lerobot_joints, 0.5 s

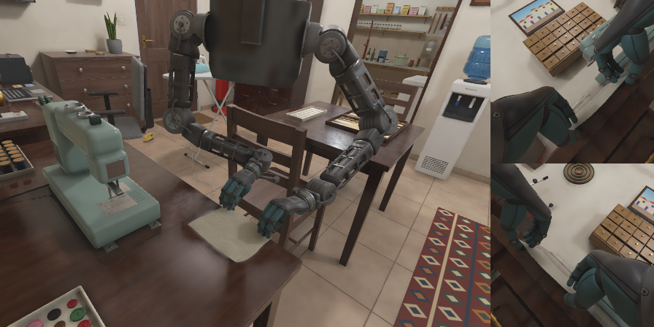R joints 16 6 -89 85 -61 -101 94, 368 37 9, 63 -29 -72, 72 -11 68, 14, tips 15 33 124, 21 61 125, 4 62 125, -12 58 122. L joints -10 46 -35 101 17 15 6, 443 163 8, 59 -37 -72, -48 55 -68, 12, tips 15 -33 124, 21 -60 125, 4 -60 125, -12 -58 122. Torso joints 371. Camera 998 200 512, -87 -18 -47, -24 97 8
{"right_j1.pos": 16.4, "right_j2.pos": 5.6, "right_j3.pos": -89.0, "right_j4.pos": 84.6, "right_j5.pos": -61.4, "right_j6.pos": -101.3, "right_j7.pos": 94.3, "right_grip.pos": 14, "right_thumb_x.pos": 15.0, "right_thumb_y.pos": 33.1, "right_thumb_z.pos": 124.0, "right_index_x.pos": 20.6, "right_index_y.pos": 61.4, "right_index_z.pos": 125.0, "right_middle_x.pos": 3.9, "right_middle_y.pos": 62.0, "right_middle_z.pos": 125.0, "right_ring_x.pos": -12.3, "right_ring_y.pos": 58.2, "right_ring_z.pos": 121.8, "left_j1.pos": -9.6, "left_j2.pos": 46.3, "left_j3.pos": -35.4, "left_j4.pos": 101.0, "left_j5.pos": 17.2, "left_j6.pos": 15.3, "left_j7.pos": 5.6, "left_grip.pos": 13, "left_thumb_x.pos": 15.1, "left_thumb_y.pos": -32.9, "left_thumb_z.pos": 124.0, "left_index_x.pos": 20.7, "left_index_y.pos": -60.4, "left_index_z.pos": 124.9, "left_middle_x.pos": 3.7, "left_middle_y.pos": -59.7, "left_middle_z.pos": 125.1, "left_ring_x.pos": -12.3, "left_ring_y.pos": -57.8, "left_ring_z.pos": 122.0, "t1.pos": 370.8}

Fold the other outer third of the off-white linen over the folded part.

{"right_j1.pos": 16.5, "right_j2.pos": 6.8, "right_j3.pos": -87.2, "right_j4.pos": 88.5, "right_j5.pos": -58.7, "right_j6.pos": -100.3, "right_j7.pos": 92.4, "right_grip.pos": 1, "right_thumb_x.pos": 15.1, "right_thumb_y.pos": 38.0, "right_thumb_z.pos": 124.0, "right_index_x.pos": 20.6, "right_index_y.pos": 53.8, "right_index_z.pos": 125.1, "right_middle_x.pos": 3.9, "right_middle_y.pos": 53.9, "right_middle_z.pos": 125.0, "right_ring_x.pos": -12.3, "right_ring_y.pos": 48.1, "right_ring_z.pos": 121.9, "left_j1.pos": -8.7, "left_j2.pos": 47.8, "left_j3.pos": -35.3, "left_j4.pos": 104.2, "left_j5.pos": 18.2, "left_j6.pos": 9.3, "left_j7.pos": 6.8, "left_grip.pos": 4, "left_thumb_x.pos": 15.2, "left_thumb_y.pos": -33.9, "left_thumb_z.pos": 124.0, "left_index_x.pos": 20.7, "left_index_y.pos": -54.8, "left_index_z.pos": 125.0, "left_middle_x.pos": 3.7, "left_middle_y.pos": -50.0, "left_middle_z.pos": 125.2, "left_ring_x.pos": -12.3, "left_ring_y.pos": -47.1, "left_ring_z.pos": 121.1, "t1.pos": 371.0}
